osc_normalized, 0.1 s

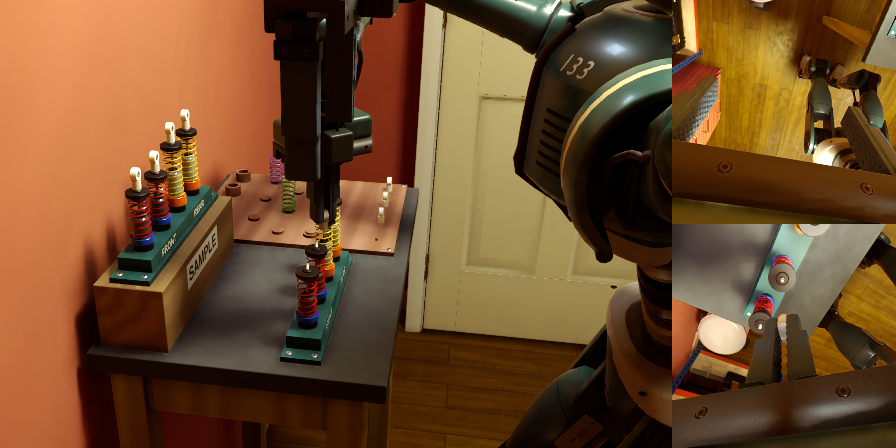R 390 8 163, 0 -1 -100, -75 -66 1, 7. L 316 366 388, 0 0 -100, 0 -100 0, 110. Base. Camera 218 835 547, 17 -89 -43, -98 -19 1

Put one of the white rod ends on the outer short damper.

[0.019, 0.053, -0.025, 0.000, 0.006, 0.039, 1.00, 0.000, 0.000, 0.000, 0.000, 0.000, 0.000, -1.00, 0.000, 0.000, 0.000]
